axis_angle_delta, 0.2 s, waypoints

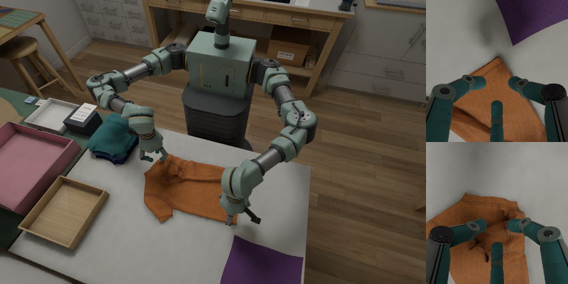R 486 -145 87, 0 0 -100, -80 61 0, 34, tips 0 -25 147, 21 13 147, -22 13 147. L 618 212 85, 0 0 -100, 100 0 0, 37, tips 0 27 147, 23 -13 147, -23 -13 147. Base. Camera 886 226 863, -56 -17 -81, -29 96 0

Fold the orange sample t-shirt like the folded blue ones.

right position: 0.5 1.1 -0.7; rotation: 0.00 0.00 -1.00 11.6; gripper: 3.9; thumb: 0.0 -0.2 0.0; index: 0.2 0.2 0.0; middle: -0.2 0.1 0.0
left position: 0.0 0.0 0.0; gripper: 3.7; thumb: 0.0 0.0 0.0; index: -0.1 0.0 0.0; middle: 0.0 0.0 0.0
base: 0.0 0.0 0.0
